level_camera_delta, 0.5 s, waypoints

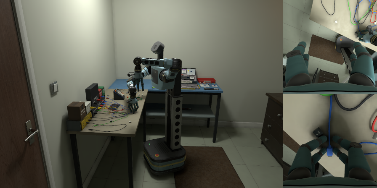R -90 785 1857, 1 100 0, -79 1 61, 13, tips 19 -15 131, 19 14 131, -19 15 131, -19 -16 132. L -32 469 1587, 0 100 0, -30 0 95, 112, tips 19 66 131, 19 -66 131, -19 -66 131, -19 66 131. Base. Camera 1600, 0 31 95, 100 1 0

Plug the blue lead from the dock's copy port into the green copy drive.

R500502501500500500487t500510496i500483493m500481492r500519492 L500500500 B500500500
